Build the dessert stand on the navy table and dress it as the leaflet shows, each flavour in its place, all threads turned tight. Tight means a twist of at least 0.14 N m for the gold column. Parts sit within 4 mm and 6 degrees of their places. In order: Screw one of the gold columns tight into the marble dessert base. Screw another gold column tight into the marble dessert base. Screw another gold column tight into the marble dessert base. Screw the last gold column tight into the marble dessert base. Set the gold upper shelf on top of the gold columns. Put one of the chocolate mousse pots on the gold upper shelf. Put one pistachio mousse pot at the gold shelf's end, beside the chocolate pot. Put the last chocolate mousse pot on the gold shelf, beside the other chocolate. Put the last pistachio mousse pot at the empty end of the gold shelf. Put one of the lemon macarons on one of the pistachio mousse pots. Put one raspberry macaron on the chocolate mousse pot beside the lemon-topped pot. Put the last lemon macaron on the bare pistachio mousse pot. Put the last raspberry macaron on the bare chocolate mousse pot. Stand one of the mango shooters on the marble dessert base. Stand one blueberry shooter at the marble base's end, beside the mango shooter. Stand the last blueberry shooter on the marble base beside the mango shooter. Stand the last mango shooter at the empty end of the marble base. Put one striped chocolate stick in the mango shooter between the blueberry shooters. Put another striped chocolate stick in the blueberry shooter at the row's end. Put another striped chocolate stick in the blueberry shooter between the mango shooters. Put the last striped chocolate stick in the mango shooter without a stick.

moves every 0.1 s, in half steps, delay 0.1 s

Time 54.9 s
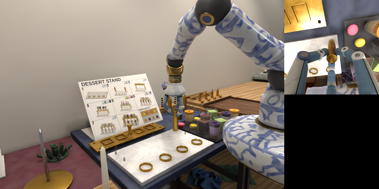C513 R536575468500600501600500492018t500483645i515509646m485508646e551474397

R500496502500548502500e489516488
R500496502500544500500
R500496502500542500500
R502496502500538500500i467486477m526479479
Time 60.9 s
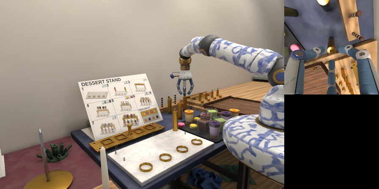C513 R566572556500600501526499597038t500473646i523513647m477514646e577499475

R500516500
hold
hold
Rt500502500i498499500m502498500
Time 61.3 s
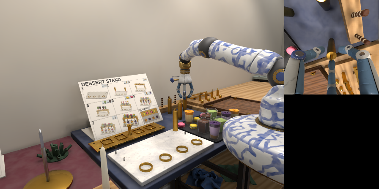C513 R566576556500600501526499597038t500473646i523513647m477514646e577501476

R500500500498498500500t500504500i496498500m504497500
hold
Rt500504500i496498500m504498500
Rt500504500i496498500m504498500
Rt500504500i496498500m504498500
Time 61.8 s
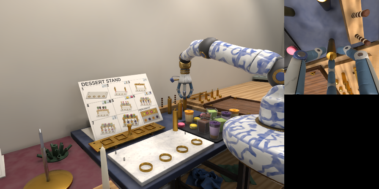C513 R566576556500600500525500597030t500477646i520511647m481511647e577502476

Rt500504500i496497500m504497500
R500500500500498500500t500504500i496497500m504497500
Rt500499500i499500500m501499500
Rt500509496i488493493m513493493
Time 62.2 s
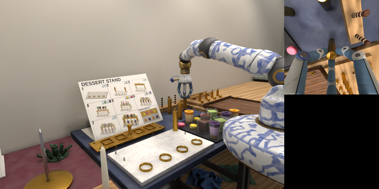C513 R566576556500600500524500597022t500481647i516509647m483510647e577502476

Rt500519490i476486484m525486484
Rt500526485i469482476m532482475
R500494498t500522488i473485481m528484480
R497468496t500517491i478488486m522487485
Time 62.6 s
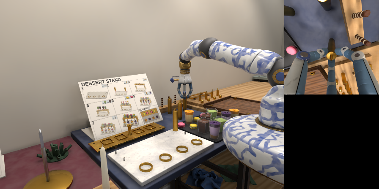C513 R566576556500600500524500597019t500482646i515508646m485509646e577502476

R494440489502496500500
R482420473500486500500e483452469
R468414454500474500500t500518490i477488485m523486484
R456420438500462500500t500521488i474486482m526484481
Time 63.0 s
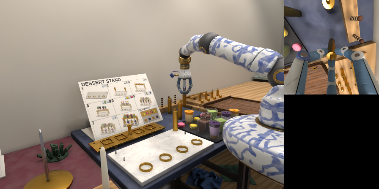C513 R564564552500600501517499598019t500482646i515508646m485509646e574492470

R448430427500450500500t500523487i471484479m529483478
R443442420498440498500t500524486i470484478m530482477
R442450416498432498500
R439456413500426498500
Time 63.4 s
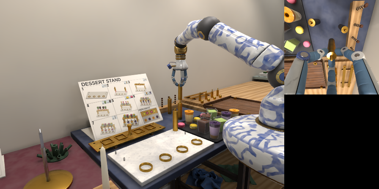C513 R554552539499600501486499599018t500483645i515508646m485509646e570480459

R439460411500418498500
R436466409498412498500e495456434
R436470409498406498500
R436472409498402500500
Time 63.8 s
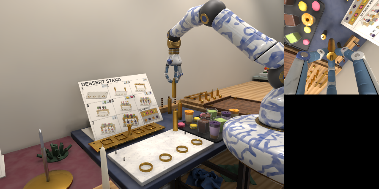C513 R542544521500600501435499576018t500483645i515508646m485509646e569468444

R436474409498398500500
R439478411500398498500
R437480411500396498500
R437480411500394500500e507482464
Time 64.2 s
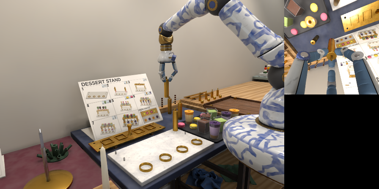C513 R529539502500600501401499513018t500483645i515508646m485509646e571461434

R439482413498394500500e503486467
R439484411498394500500
R439486413500396500500
R439488413500396500500
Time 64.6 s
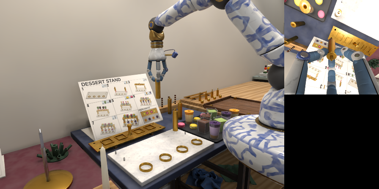C513 R516535483499600501420500441018t500483645i515508646m485509646e573457426

R439490413500396500500
R437492411500396500500
R436496409500396500500
R436500407500398498500
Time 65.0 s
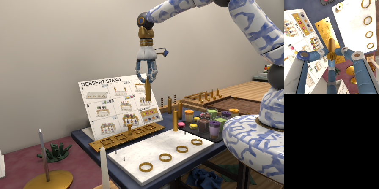C513 R503533465499600502482501402018t500483645i515508646m485509646e572457423

R436504409498404498500e470518482
R436508409498410500500
R438516409500414502500
R439526413500422502500
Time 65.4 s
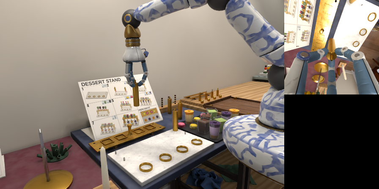C513 R489534445500600501551501414018t500483645i515508646m485509646e566460419

R441534414498430500500
R445550420498440500500
R450562427500450502500
R459578441500464502500
